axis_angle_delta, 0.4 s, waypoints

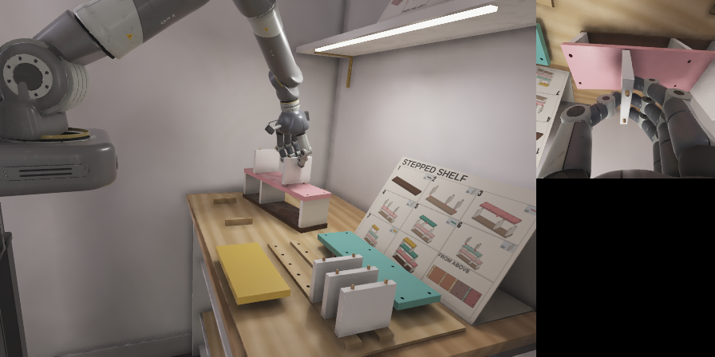R 734 168 219, 30 7 -95, -7 100 5, 8, tips 0 -17 175, 30 14 178, 0 14 178, -30 14 178. Base. Camera 122 -715 419, 48 84 -25, 88 -48 6

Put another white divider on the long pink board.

position: 0.0 0.0 -0.8; rotation: -0.25 -0.26 -0.93 0.7; gripper: 0.0; thumb: 0.0 2.9 -1.5; index: 0.0 -1.6 -0.7; middle: 0.0 -1.5 -0.6; ring: 0.0 -1.6 -0.7
base: 0.0 0.0 0.1
